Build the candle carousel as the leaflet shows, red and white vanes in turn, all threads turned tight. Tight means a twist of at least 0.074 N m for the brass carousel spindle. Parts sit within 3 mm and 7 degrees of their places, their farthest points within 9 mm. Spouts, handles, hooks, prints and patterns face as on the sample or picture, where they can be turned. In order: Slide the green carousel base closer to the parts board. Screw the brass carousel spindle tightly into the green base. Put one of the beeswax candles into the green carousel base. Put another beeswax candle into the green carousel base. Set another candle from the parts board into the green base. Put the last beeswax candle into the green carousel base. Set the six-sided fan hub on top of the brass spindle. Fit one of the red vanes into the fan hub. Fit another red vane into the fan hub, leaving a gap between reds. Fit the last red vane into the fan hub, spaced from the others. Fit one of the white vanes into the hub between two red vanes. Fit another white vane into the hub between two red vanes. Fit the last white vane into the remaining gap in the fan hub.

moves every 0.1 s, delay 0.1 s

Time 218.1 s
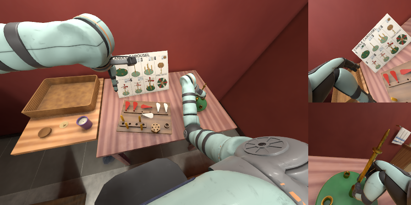C553 R584634368522591534587497451000t513529590i516545592m505538553e552615292 L465568327500600500535500406081t513510603i518411604m503410605e404525274

R499498498500497500500t500499500i500501500
R499498498500495500500t500498500e508503495
R500501497501484500500t500498500i500502500e524509484
R502504498501469500500t500497500i500502500
R504506498500456501500t500494500i499507500m500500501
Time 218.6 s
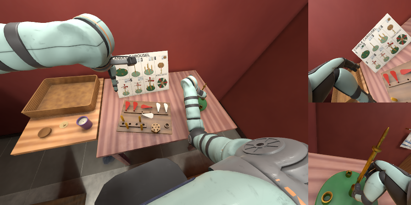C553 R584636368509591540599497484004t513526590i515548592m505538553e563619284 L465568327500600500535500406081t513510603i518411604m503410605e405525274

R504507497500447501500t500490500i499512499m500499505e582497459
R503508498500442501500t500490501i498512499m500500505e592480462
R503508500499441502500t500495500m500500505e588463471
R502507502499442502500m500500505e576451484
R501507503499443502500
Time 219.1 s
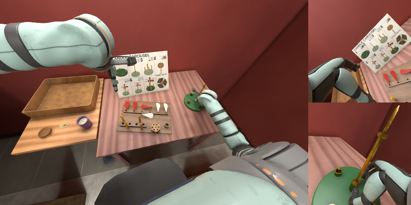C553 R583641368472592528570499572019t513517590i514561591m505537560e606606268 L464568327500600500535500406081t513510603i518411604m503410605e404526274

R501506503499448502500i500501500 L498499499
R502504503500454502500t500501500i500499500m500500501
R503501504500458501500e513464527
R504497505501459500500t501504499i501495499m500500499
R501496505501457501500t501503500i500498500m500500501
